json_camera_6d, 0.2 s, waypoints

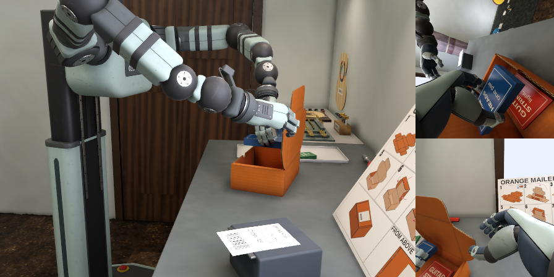R 158 -31 895, 31 36 88, 94 2 -34, 36, tips 12 15 104, 17 64 105, 3 64 105, -11 64 102. L 164 3 1101, 25 96 13, 39 -22 89, 51, tips 13 -5 105, 17 -68 105, 4 -68 105, -10 -68 102. Base. Camera 390, 1 -97 -25
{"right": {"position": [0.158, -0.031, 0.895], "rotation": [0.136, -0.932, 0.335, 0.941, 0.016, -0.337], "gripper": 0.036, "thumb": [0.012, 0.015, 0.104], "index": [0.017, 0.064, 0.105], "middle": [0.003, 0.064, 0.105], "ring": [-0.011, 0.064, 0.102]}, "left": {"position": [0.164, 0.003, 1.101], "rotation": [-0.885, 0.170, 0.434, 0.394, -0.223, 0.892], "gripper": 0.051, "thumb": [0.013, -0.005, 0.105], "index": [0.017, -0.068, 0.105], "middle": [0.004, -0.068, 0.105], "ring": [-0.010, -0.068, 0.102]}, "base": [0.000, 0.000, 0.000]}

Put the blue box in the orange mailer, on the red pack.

{"right": {"position": [0.158, -0.031, 0.894], "rotation": [0.135, -0.932, 0.336, 0.941, 0.015, -0.337], "gripper": 0.036, "thumb": [0.012, 0.015, 0.104], "index": [0.017, 0.064, 0.105], "middle": [0.003, 0.063, 0.105], "ring": [-0.011, 0.064, 0.102]}, "left": {"position": [0.162, 0.004, 1.090], "rotation": [-0.883, 0.173, 0.436, 0.397, -0.221, 0.891], "gripper": 0.036, "thumb": [0.013, -0.020, 0.104], "index": [0.017, -0.059, 0.104], "middle": [0.004, -0.065, 0.105], "ring": [-0.010, -0.066, 0.102]}, "base": [0.000, 0.000, 0.000]}
